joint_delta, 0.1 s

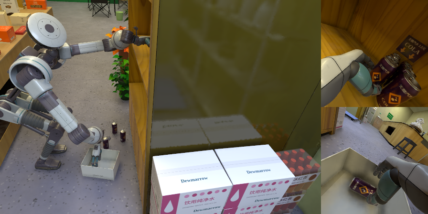R joints 81 20 -109 78 -137 99 4, 467 -168 119, -2 -16 -99, -18 -97 16, 74, tips 21 11 154, 30 105 154, 6 105 154. L joints 131 30 -64 100 27 -89 138, 967 53 1096, 78 -47 -42, -51 -86 1, 54, tips 22 -19 153, 30 -94 155, 6 -94 155. Torso joints 170. Base. Camera 804 -1531 1657, 11 82 -56, 99 -8 7

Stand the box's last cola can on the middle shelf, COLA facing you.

R499483461476466475553499t500500500i500500500m500500500 L499500500500500500500501t500500500i500500500m500499500 B500500500
